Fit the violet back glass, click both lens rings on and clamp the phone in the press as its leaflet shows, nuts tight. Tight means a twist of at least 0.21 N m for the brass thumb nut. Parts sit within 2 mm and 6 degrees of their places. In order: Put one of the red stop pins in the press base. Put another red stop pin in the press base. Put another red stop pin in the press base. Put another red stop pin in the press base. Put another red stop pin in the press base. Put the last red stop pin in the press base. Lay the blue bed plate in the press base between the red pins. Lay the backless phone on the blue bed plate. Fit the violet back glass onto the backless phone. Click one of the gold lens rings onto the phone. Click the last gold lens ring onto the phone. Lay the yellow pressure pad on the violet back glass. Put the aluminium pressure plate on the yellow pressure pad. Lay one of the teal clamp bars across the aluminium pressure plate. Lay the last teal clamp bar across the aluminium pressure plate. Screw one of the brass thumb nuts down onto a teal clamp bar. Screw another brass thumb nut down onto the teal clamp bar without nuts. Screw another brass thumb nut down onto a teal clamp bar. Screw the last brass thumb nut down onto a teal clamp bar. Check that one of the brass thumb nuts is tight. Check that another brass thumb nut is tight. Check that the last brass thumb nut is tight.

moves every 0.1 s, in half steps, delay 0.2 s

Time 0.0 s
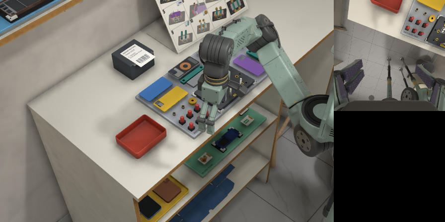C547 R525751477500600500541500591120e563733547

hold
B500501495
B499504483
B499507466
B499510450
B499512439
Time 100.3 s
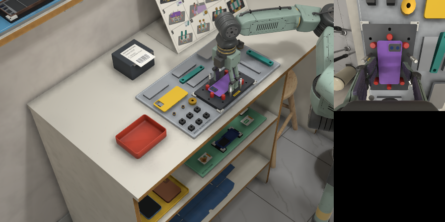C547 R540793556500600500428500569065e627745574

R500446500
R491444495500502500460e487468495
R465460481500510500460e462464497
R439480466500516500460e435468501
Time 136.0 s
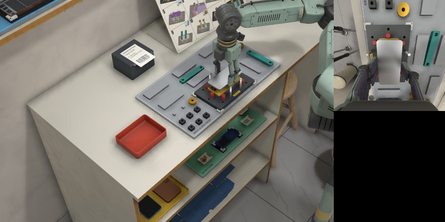C547 R540788557500600500429500570057e628736571

Re500502500
hold
hold
hold
hold
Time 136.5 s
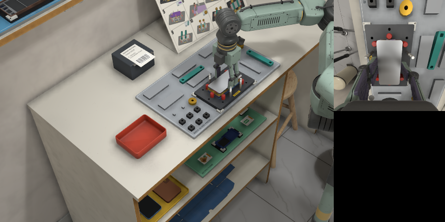C547 R540789557500600500429500570057e628737572

hold
R500500500
R500502500500498500500
R500504500
R500506500
R500508500
R500508500
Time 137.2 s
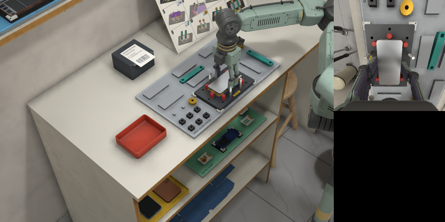C547 R540790557500600500428500569057e628737572

R500506500
hold
hold
R500502500500500500510
R500502500500500500507
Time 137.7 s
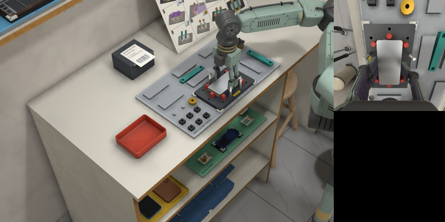C547 R540791557500600500428500569057e629738572

hold
hold
R500502500
R500506500
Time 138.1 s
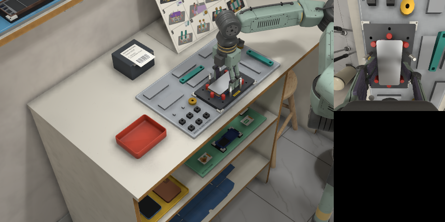C547 R540792557500600500428500569065e629738572

R500510500
R500512500
R500510500
hold
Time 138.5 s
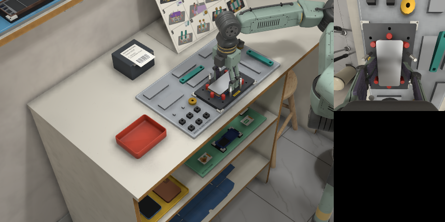C547 R540793557500600500428500569064e629739572

hold
R500500500500500500491
hold
hold
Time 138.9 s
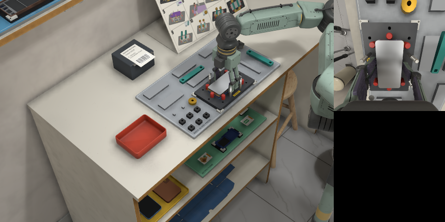C547 R540794557500600500428500569064e629739572

hold
hold
R500500500500500500497
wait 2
R500500500500500500506
hold
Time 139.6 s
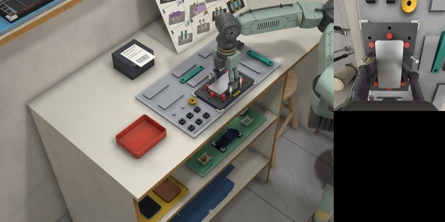C547 R540794557500600500428500569058e629739572

hold
hold
R500496500
R500488500
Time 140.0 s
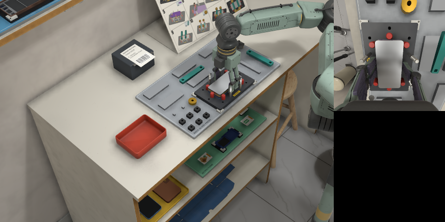C547 R540794557500600500428500569064e629739572

R500478500
R500470500e500482496
R500460500e499476494
R500450500e499474492
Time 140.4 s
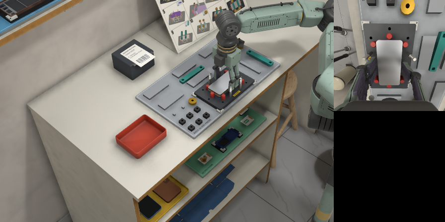C547 R540790557500600500428500569064e629737572

R512454512500514500468e513478490
R532470534500540500500e537480484
R551486552500564500500e557482477
R563494562500576500500e567486473
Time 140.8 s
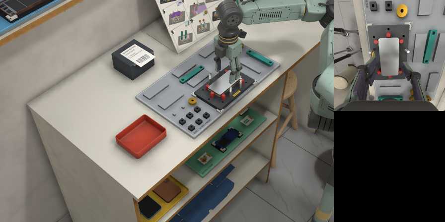C547 R543781560500600500437500578060e632732570

R567498567500582500500e565484469
R567502567500582500500e561486469
R567506567500582500500e553486468
R568510568500584500500e550500474
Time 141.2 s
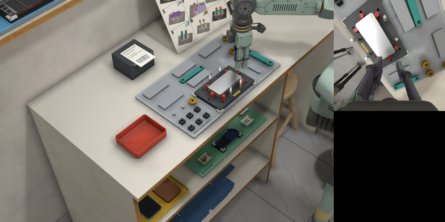C547 R556781573500600500489500599032e645730564

R564514566500582500500e544522485
R567520567502582499500
R558526557501572497500
R544530544501554497500
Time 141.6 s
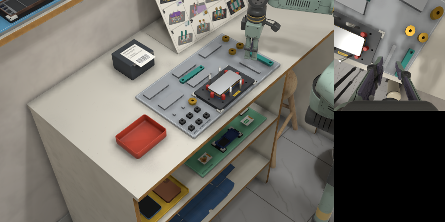C547 R570784587499600500548501588032e655732559

R526532528500534500500
R513530514500516500500
R503518501
R499508498
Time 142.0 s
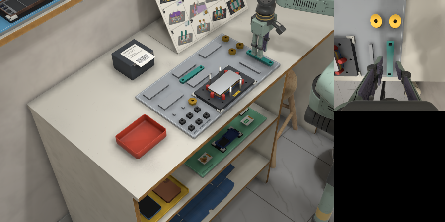C547 R576790594500600499570500571032e659734558

hold
hold
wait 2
R498508501
R499518503e500500500
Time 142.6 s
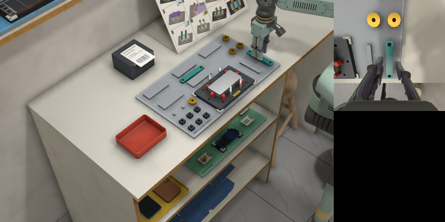C547 R576791594500600500570500571032e659735558

R499522503
R499518503
R500514500
R500508500
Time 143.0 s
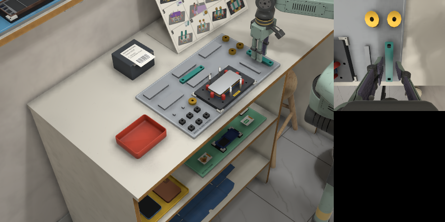C547 R576795594500600500570500571032e659736559

R500504500
hold
R500500500500500500481
hold
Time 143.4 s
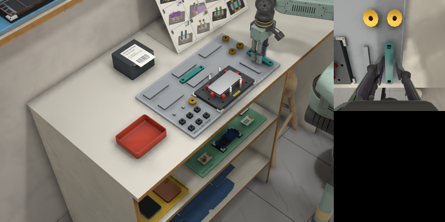C547 R576796594500600500570500571032e659736559

hold
hold
hold
hold
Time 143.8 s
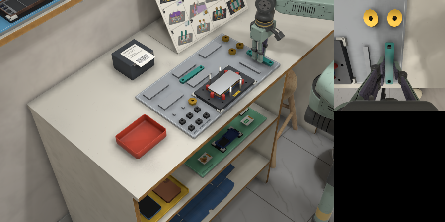C547 R576796594500600500570500571020e659736559

R500500500500500500492
hold
hold
R500500500500500500504
